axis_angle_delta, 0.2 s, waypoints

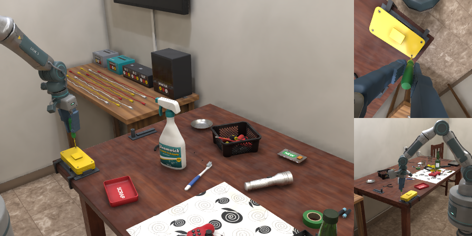R 545 -194 124, 10 -7 -99, 51 86 -1, 17. Base. Camera -770 -752 780, 90 9 -42, 8 -100 -5

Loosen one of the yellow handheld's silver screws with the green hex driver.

position: -0.5 0.1 -0.1; rotation: 0.00 0.00 1.00 30.0; gripper: 0.0
